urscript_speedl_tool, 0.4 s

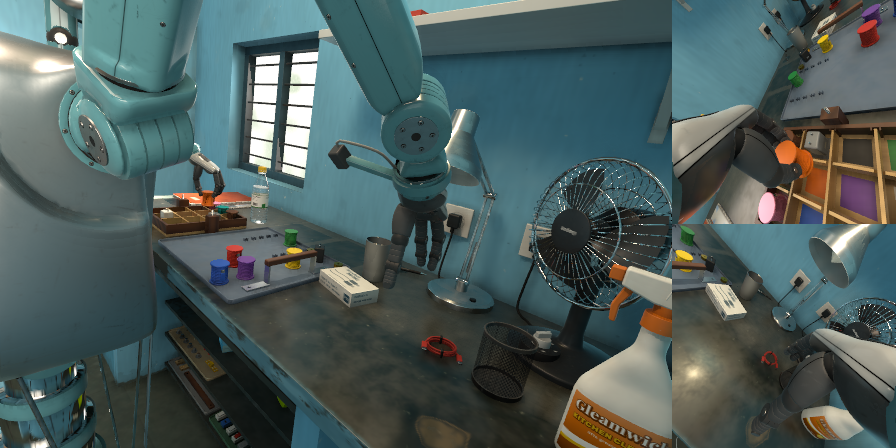R 127 171 452, 0 100 0, 60 0 80, 96, tips 15 -12 123, 21 106 124, 4 106 125. L -413 261 1182, 4 100 2, -100 4 1, 29, tips 15 -24 124, 21 -68 125, 4 -69 125. Base. Camera 376, 3 25 97, 99 -13 0

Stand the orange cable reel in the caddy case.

speedl(in_tool([0.000, 0.000, 0.000, 0.00, 0.00, 0.00]), a=5) # right
rq_move(0) # right
set_thumb([0.000, 0.000, 0.000]) # right
set_index([0.000, 0.000, 0.000]) # right
set_middle([0.000, 0.000, 0.000]) # right
speedl(in_tool([-0.018, 0.024, 0.139, 0.00, 0.00, 0.00]), a=5) # left
rq_move(216) # left
set_thumb([0.000, 0.000, 0.000]) # left
set_index([0.000, 0.000, 0.000]) # left
set_middle([0.000, 0.000, 0.000]) # left
set_base([0.000, 0.000, 0.000])
